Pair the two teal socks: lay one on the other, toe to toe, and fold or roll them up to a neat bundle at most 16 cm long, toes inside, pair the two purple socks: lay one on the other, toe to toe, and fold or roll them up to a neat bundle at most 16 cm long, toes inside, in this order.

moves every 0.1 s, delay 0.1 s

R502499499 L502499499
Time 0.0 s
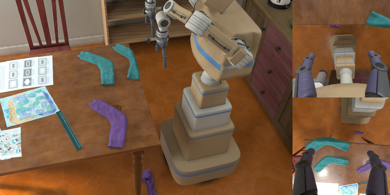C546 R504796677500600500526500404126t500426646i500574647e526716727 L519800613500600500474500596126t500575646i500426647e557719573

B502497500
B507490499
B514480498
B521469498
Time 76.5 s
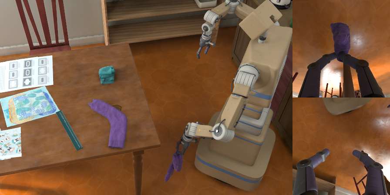C546 R597878720496600501429497429056t500463646i500536646e640798752 L552959570471595493525500403000t500500644i500484645e603861535

R501478500e500479497 L501477500e501480502
R501479500e500480497 L501478500e501481503
R501478501e500479497 L501478500500500499500e501480503
R502476501e501478497 L501476500e501479502
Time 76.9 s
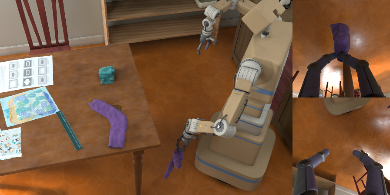C546 R597870720496600501429498429056t500463646i500536646e640789751 L552951570471596493525500403000t500500644i500484645e604852535

R502477500e500479497 L501476500e501479502
R502480500e500481497 L502479499e501480503
R501484500e499482497 L501483500e501482505
R501487500e499486498 L501487500e501487504
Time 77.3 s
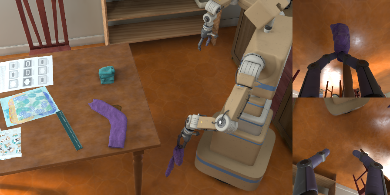C546 R597861720496600501429498429056t500463646i500536646e641780750 L552942570472596493525500403000t500500644i500484645e605844536

R502491500e499492498 L501490500e500492502
R502494501 L501493500e500496501
hold
L501497501
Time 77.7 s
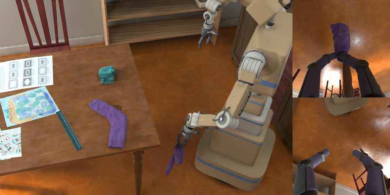C546 R597858720496600501429497429056t500463646i500536646e641778750 L552939570472596493525500403000t500500644i500484645e605841537

hold
hold
hold
hold
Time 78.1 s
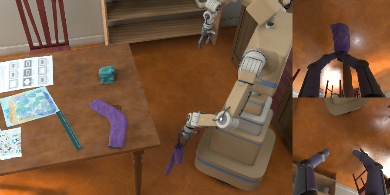C546 R597858720496600501429497429056t500463646i500536646e641778750 L552939570472596493525500403000t500500644i500484645e605841537

hold
hold
Rt500507500i500493500 L501490503500500498500
R502497501499499500500t500512500i500488500e501494499 L502481508500501496500
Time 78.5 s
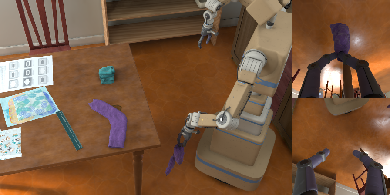C546 R597858720496600501429497429054t500465646i500535646e641778750 L553938570473596493525500403000t500500644i500484645e605841536

R502496501t500512500i500488500e502492501 L503467514500502492500t500487493i500522491
R502496502499498500500t500508498i500488498e502493501 L504457518500502490500t500484490i500526487
R502497502499498500500t500503500i500496500e501496500 L502457517500502490500t500481488i500530484
R502497502498498500500t500510497i500487496e502496501 L502464514500502491500t500478485i500534481e473496519
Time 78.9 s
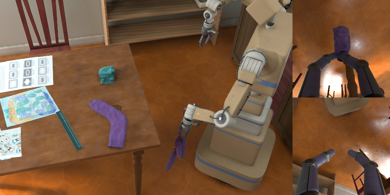C546 R597857721496600499431497428028t500477645i500522646e642775750 L554924577484599494522498402000t500500644i500484645e600840540

R502496501t500500501i500500501e502496501 L501468515500502492500t500476483i500538477e462483513
R502495501498498501500i500503501e503496502 L501467515500502492500t500473480i500541473e449462507
R502495502498497501500e504495503 L502463514499502490500e445447507
R503495504498497501500t500498500e504495503 L504460512499502489500e451444510
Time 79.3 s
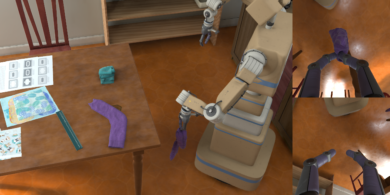C546 R597856721496600496433494426027t500478646i500521646e643773752 L554911583494600495518496402000t500500644i500484645e582828542

R503494504497497501500t500499500e505494504 L505455515500502490500e459445513
R503492504496496501500e507494505 L505451518500502492500e466446515
R503491505496494501500e508493505 L506446520500502494500i500541474e472447517
R504491505496494501500e509493506 L506446522500503497500e478449517
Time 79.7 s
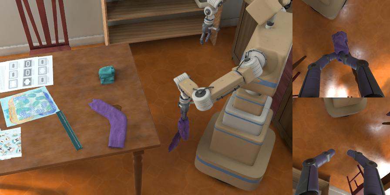C546 R598854723495600491438490422029t500477646i500522646e647770754 L556892590504600495514495401000t500500644i500484645e568806547

R504490506495494501500e510494507 L508446524500503499500e483451519
R504490506495494502500 L509448525500503499500e487454521
R503490506495494502500 L509448527500503499500e490454524
R504491505495493502500 L510449529500503499500e493454527
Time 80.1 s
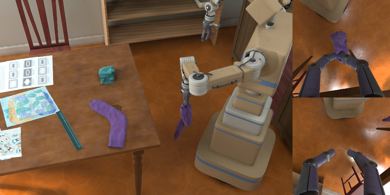C546 R599850725494599484445483418029t500477646i500522646e651769757 L559871601504600496510495401000t500500644i500484645e562786554

R503490505495493502500 L512450531501504500500e497453527
R504490505495494502500 L513452532501504500500e501451528
R504490506496494502500 L514453533502504501500e507448529
R503491506496494502500 L515456534502503501500e511451528
